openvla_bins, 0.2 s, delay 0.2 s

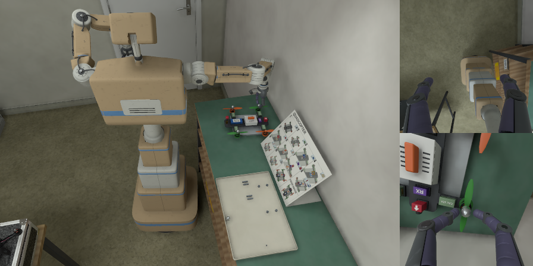R 387 -188 1767, 2 66 75, -26 -72 64, 26, tips 0 -22 146, 0 21 146. L -432 -424 1726, 1 66 75, 100 -2 0, 126, tips 0 75 146, 0 -74 147. Base. Camera 1293, -1 -66 -75

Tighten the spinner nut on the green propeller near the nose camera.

128 128 128 127 68 60 40 128 132 129 128 125 128 128 128 128 128 128 128 255 128 128 128 128 128 128 128 128 128
